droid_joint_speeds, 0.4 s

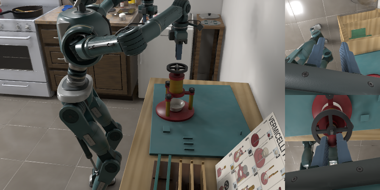R joints 115 46 -96 95 -72 100 -130, 462 -224 1153, 0 0 -100, 1 -100 0, 16. L joints 119 74 -97 115 -73 106 -82, 366 337 1134, 0 0 -100, 82 -58 0, 31. Torso joints 430. Base. Camera 249 -1336 1608, 4 86 -50, 100 -5 -1

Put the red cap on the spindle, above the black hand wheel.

[-0.01, 0.00, 0.00, 0.02, 0.00, -0.01, 0.01, 1.00, 0.00, 0.00, 0.00, 0.00, 0.00, 0.00, 0.00, 0.72, 0.000, 0.000, 0.000, 0.000]
